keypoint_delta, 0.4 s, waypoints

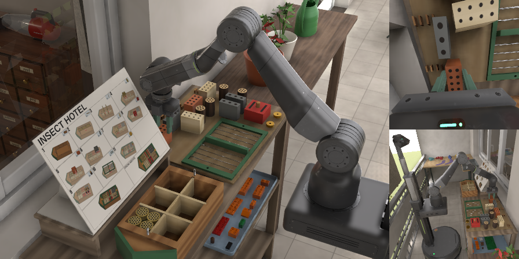R -111 1079 1536, 0 100 0, 87 0 -49, 37. Base. Camera 1995, 0 58 82, 100 0 0

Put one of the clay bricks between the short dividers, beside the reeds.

R502426499531500482467500518 B500500500
